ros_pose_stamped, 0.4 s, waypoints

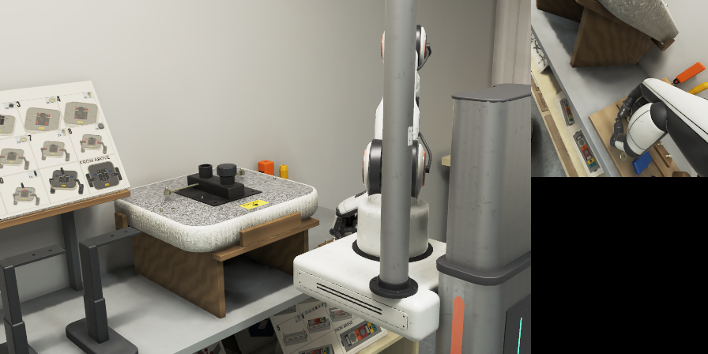R 439 -322 30, 3 2 -100, 86 50 3, 1, tips 24 51 155, 25 82 157, 9 63 93, -14 58 84, -30 58 75. Base. Camera -692 1026 748, 72 -64 -27, -67 -74 -3
pose: {position: {x: 0.4386, y: -0.3217, z: 0.0299}, orientation: {x: 0.498, y: 0.867, z: 0.014, w: 0.009}}
gripper: {position: 0.0005}
thumb: {thumb_x: 0.0244, thumb_y: 0.0506, thumb_z: 0.1547}
index: {index_x: 0.0255, index_y: 0.0821, index_z: 0.1570}
middle: {middle_x: 0.0092, middle_y: 0.0627, middle_z: 0.0934}
ring: {ring_x: -0.0141, ring_y: 0.0584, ring_z: 0.0836}
little: {little_x: -0.0304, little_y: 0.0577, little_z: 0.0752}
base: {forward: 0.0000, left: 0.0000, turn_left: 0.000}

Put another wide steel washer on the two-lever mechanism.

pose: {position: {x: 0.4523, y: -0.2991, z: 0.1070}, orientation: {x: 0.528, y: 0.849, z: 0.017, w: 0.008}}
gripper: {position: 0.0000}
thumb: {thumb_x: 0.0245, thumb_y: 0.0527, thumb_z: 0.1536}
index: {index_x: 0.0258, index_y: 0.0783, index_z: 0.1556}
middle: {middle_x: 0.0092, middle_y: 0.0627, middle_z: 0.0964}
ring: {ring_x: -0.0141, ring_y: 0.0584, ring_z: 0.0856}
little: {little_x: -0.0302, little_y: 0.0577, little_z: 0.0763}
base: {forward: 0.0001, left: -0.0001, turn_left: 0.000}
